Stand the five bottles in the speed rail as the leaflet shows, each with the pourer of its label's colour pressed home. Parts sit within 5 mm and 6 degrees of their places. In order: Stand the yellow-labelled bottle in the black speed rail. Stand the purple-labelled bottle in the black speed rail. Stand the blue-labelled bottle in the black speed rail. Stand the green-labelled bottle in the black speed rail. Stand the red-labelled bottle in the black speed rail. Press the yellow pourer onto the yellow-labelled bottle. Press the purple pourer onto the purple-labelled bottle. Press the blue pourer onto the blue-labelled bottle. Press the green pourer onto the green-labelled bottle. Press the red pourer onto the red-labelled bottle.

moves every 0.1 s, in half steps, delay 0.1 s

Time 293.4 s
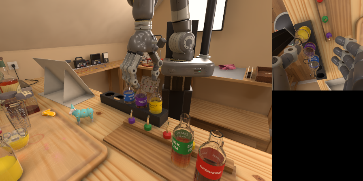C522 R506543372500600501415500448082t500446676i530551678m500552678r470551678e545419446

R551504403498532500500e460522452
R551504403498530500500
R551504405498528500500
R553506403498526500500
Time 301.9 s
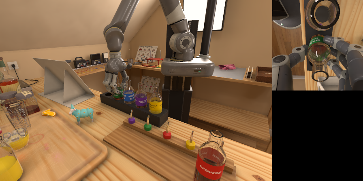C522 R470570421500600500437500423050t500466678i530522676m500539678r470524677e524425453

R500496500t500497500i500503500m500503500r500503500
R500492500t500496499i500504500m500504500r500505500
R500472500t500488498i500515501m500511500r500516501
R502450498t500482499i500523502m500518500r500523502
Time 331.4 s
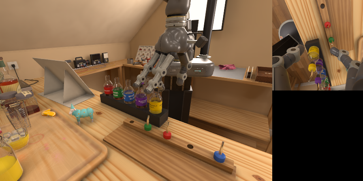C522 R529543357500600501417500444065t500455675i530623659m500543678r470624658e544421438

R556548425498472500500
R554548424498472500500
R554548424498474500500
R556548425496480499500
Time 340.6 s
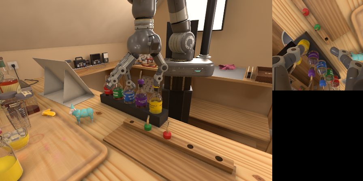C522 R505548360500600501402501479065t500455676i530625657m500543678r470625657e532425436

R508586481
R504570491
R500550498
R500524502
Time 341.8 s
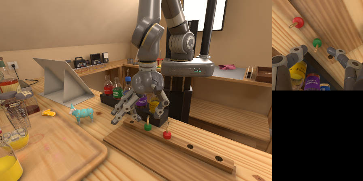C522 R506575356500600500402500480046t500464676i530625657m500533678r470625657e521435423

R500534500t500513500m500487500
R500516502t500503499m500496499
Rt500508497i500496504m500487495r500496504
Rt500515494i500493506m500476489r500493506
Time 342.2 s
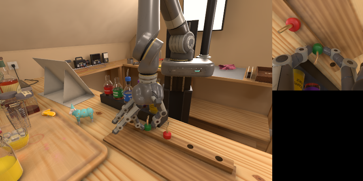C522 R506583356500600500402500480024t500475676i530625657m500523679r470625657e519438419

R500504500t500520492i500493506m500470486r500493506
Ri500492506m500471487r500492506
R498502500500500500500i500492506r500492506
Ri500492506r500492506
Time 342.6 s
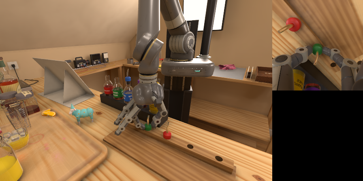C522 R507583356500600500402500480022t500476675i530617663m500521677r470617663e518438418

R500498500i500492505r500492505
R500480500i500492505r500492505
R500454500i500492505r500492505e510480527
R497428505i500492505r500492504
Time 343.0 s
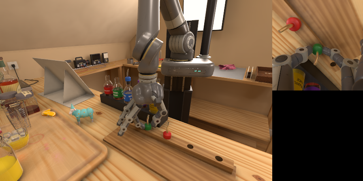C522 R507582356500600500402500480022t500476675i530607670m500521677r470607670e519437419

R493410511
R489404520
R480406534i500499500r500495502
R470412549
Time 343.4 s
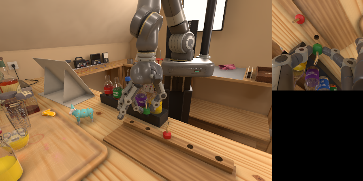C522 R505560360499600500402499480022t500476675i530600675m500521677r470599674e529427434

R466420558
R460430567500502498500i500498501
R457436572
R455444578502504498500
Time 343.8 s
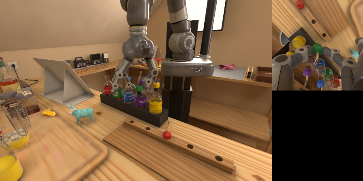C522 R498545371499600499402499480022t500476675i530599675m500521677r470595676e539421444

R453450581
R451454581502502500500
R450458583502502500500
R449466587502504498500
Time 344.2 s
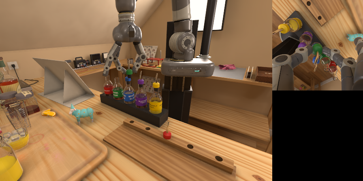C522 R488533389500600499402499482022t500476675i530597676m500521677r470595676e550418451

R447472586
R447486588
R449502587502502500500
R459532573
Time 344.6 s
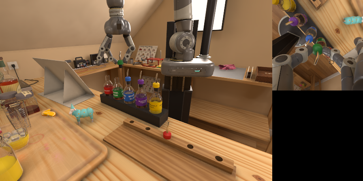C522 R476527409500600499401500484022t500476675i530597676m500521677r470595676e554417454

R470558553
R484560527
R494548509
R500526500
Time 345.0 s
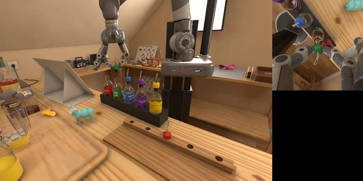C522 R469539421501600500401501485022t500476675i530597676m500521677r470595676e546418455

hold
R502500500
hold
R500502500
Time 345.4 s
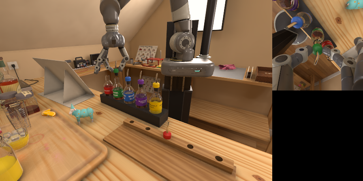C522 R469541421500600500401500485022t500476675i530597676m500521677r470595676e545418455

R498514498
R498524498
R498530500e478504505
R498528500
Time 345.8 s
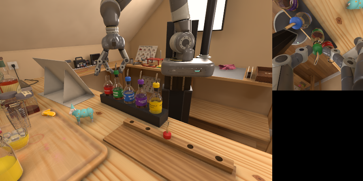C522 R469544421500600500401500485022t500476675i530597676m500521677r470595676e543419455

R500524500
R500520498
R500518500
R500520500
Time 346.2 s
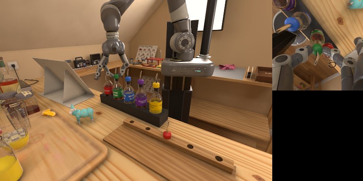C522 R469549420500600500401500485021t500476675i530597676m500521677r470595676e539420455

R500520500
hold
hold
R500510502t500510497i500499500m500485495
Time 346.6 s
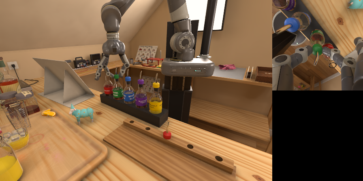C522 R469549420500600500401500485021t500476674i530597676m500520677r470595676e539420455

R500504500t500500501i500501500m500499500
R500502500t500499500i500501500m500501500
R500500500t500497500m500502500
Rt500497500i500499500m500503500
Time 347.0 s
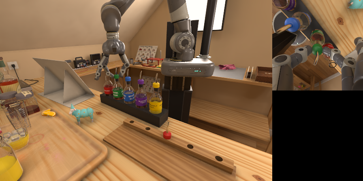C522 R469549421500600500401500485025t500474675i530598676m500523677r470595676e540420455

R500492500t500492500i500507496m500509500r500508496
R500470500t500481500i500514491m500518501r500517491
R503448497i500516490m500517501r500517491
R515432481500498500500t500488500i500516489r500516489
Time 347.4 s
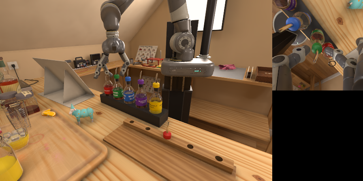C522 R469546421500600500401500485042t500466675i530604672m500531678r470602672e542419455

R527426461500494500500i500514490m500506500r500514490
R542440440500486500500i500510492r500511491
R552462426500480498500i500506495
R558482419500476498500r500503497
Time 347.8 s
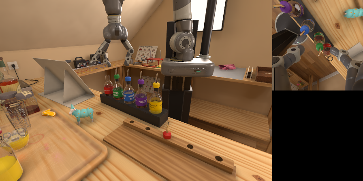C522 R475531412499600500402499479065t500455675i530623659m500543678r470621660e553417454

R558494415500472498500i500503497
R560502415500468498500
R560504415498466498500i500501499
R560504417498466500500i500503497
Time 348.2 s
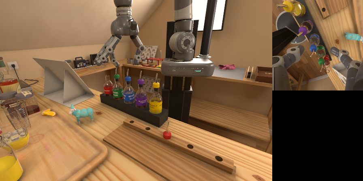C522 R488529394500600501409500459065t500455675i530623659m500543678r470624657e555417452

R560504417498466500500
R560510417498468500500i500503497
R558516417498468500500e460508478
R556522418500470500500e451512472
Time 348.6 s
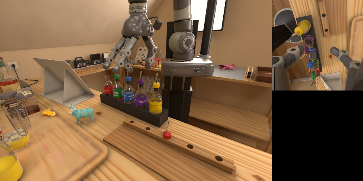C522 R502530375500600500423500437065t500455675i530623659m500543678r470624657e551418449

R555530420498474500500
R556544425498478500500
R551554430498484500500
R542568440498490500500
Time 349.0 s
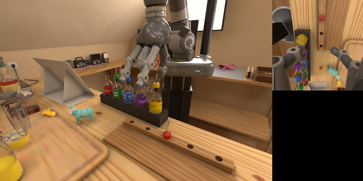C522 R514537357500600501438500422066t500455675i530622659m500543678r470624657e539422440

R533582452
R524588467
R515588479
R507574489e469530464
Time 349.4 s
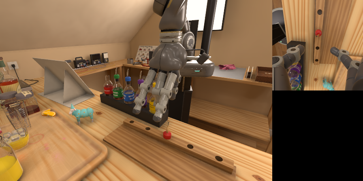C522 R522555346500600501441501419066t500455675i530622659m500543678r470624657e529429426

R501552496
R498526502
hold
hold
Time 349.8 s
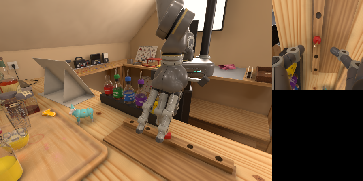C522 R523567344500600500441500419066t500455675i530622659m500543678r470624657e524434420

hold
hold
hold
R502522500t500508501i500503498m500492500
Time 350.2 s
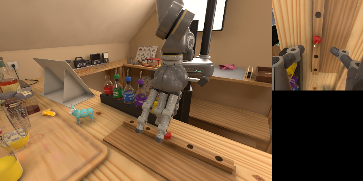C522 R523567344500600500441500419066t500455675i530622659m500543678r470624657e524434420

R502546502t500512501m500488500
R500562500t500512500m500488500
R500566500t500512500m500488500
R500554500t500513500m500488500
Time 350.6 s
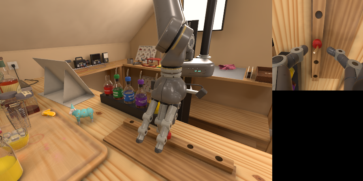C522 R523577344500600500441500419044t500465676i530624657m500532678r470624657e522438416

R500536500t500512500m500488500
R500516502t500505500m500497500
Rt500506498i500498502m500491497r500498502
R500500500t500512495i500493506m500479491r500495505
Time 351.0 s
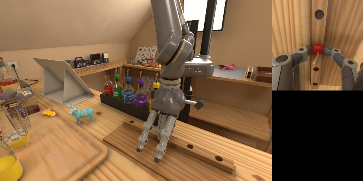C522 R523584344500600500441500419026t500475676i530625657m500524679r470624657e520442411

Rt500519492i500493506m500469486r500493506
Ri500492506r500492506
Rt500519493i500492506m500470487r500492506
R500496500i500492506r500492506
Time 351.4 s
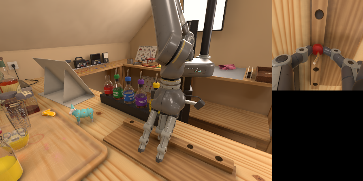C522 R523584344500600500441500419022t500476675i530616664m500522677r470616664e520442411

R500478500t500518493i500492505r500492505
R500452500i500492505r500492505
R497426503i500492505r500492505e511468542
R494410509i500492505r500492505
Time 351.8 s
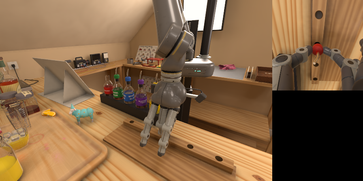C522 R523574344500600499441499419022t500476675i530605671m500522677r470606671e522437417

R483406521i500492504r500492504
R476406533
R465412545
R456422556502502498500i500496501r500496501
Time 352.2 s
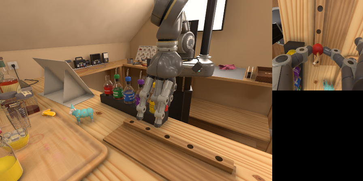C522 R519555350499600499441499419022t500476675i530598675m500522677r470598675e528429428

R448434564
R445444571
R442452575502502498500
R439458578
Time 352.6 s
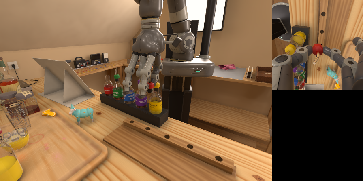C522 R506540367500600499440499420022t500476675i530594676m500522677r470594676e541420445

R437464580
R436470582502502500500
R436474582502504500500
R436478584
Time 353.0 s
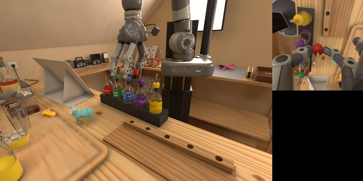C522 R494533382500600499439499421022t500476675i530594676m500522677r470594676e548418450

R436480584
R434480583502502500500
R434480581
R436482582502502500500
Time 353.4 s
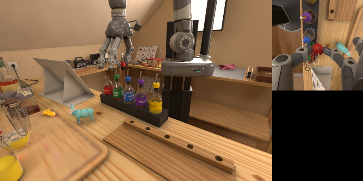C522 R477528404500600499438499421022t500476675i530594676m500522677r470594676e552417454

R436486582
R436492582500502500500
R436502584
R437516580502502500500e456508521
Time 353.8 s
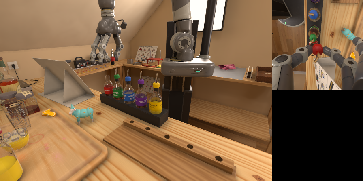C522 R465526420500600499437499422022t500476675i530594676m500522677r470594676e549418456

R448544566
R459564552
R480562526
R494550507
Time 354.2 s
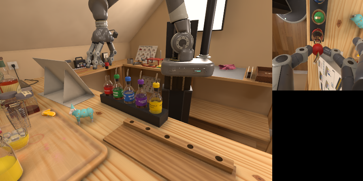C522 R454537434501600500437500423022t500476675i530594676m500522677r470594676e538420460

R500528500
hold
hold
hold
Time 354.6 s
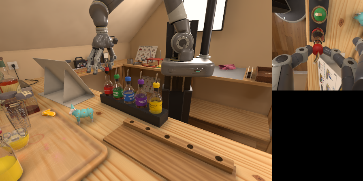C522 R454542434500600500437500423022t500476675i530594676m500522677r470594676e534421461

R500512498
R498524498
R496530499
R498530500
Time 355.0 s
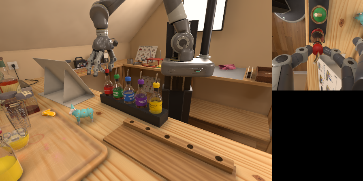C522 R453545434500600500437500423022t500476675i530594676m500522677r470594676e532422461

R500524500
R500520500
R500518500
R502520500
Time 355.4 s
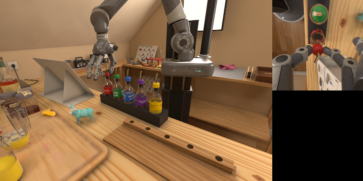C522 R453550434500600500437500423022t500477675i530594676m500522677r470594676e529423461

R500520500
hold
hold
R498510500t500514496m500478492
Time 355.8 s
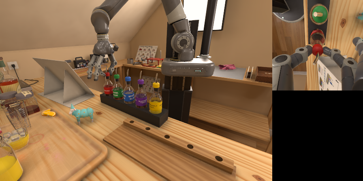C522 R453550434499600500437500423022t500476675i530594676m500521677r470594676e529423461

R500502500t500505499m500492498
R500502500t500499500m500501500
R500500500t500498500m500502500
R500498500t500497500m500503500
